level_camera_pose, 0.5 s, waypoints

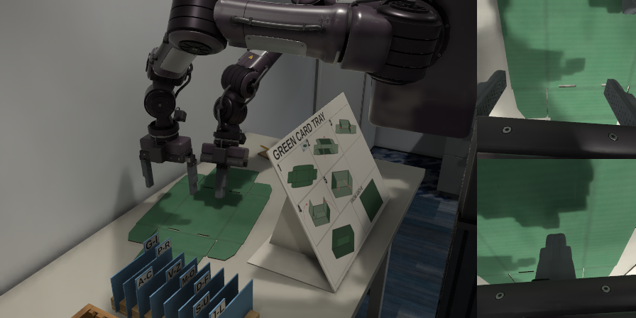R -51 572 1025, -13 91 -39, 94 -1 -33, 0. L -164 523 978, 5 100 -2, 91 -5 -41, 110. Base. Camera 614, 0 42 91, 100 1 0
R487643506487591461594499467000 L459631494505600498591495459110 B500500500

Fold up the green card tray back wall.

R487650506486591460594500467000 L460638498505600498591495459110
